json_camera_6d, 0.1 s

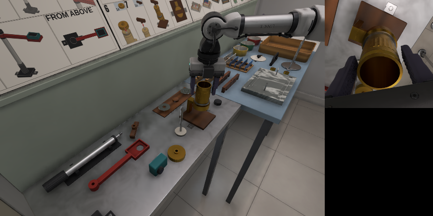R 148 -62 649, 2 77 63, 100 2 -5, 65. Camera 501, -2 -77 -63
{"arm": {"position": [0.148, -0.062, 0.649], "rotation": [0.053, -0.632, 0.773, 0.998, 0.021, -0.052], "gripper": 0.065}}

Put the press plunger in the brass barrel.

{"arm": {"position": [0.148, -0.067, 0.645], "rotation": [0.054, -0.632, 0.773, 0.998, 0.021, -0.052], "gripper": 0.065}}
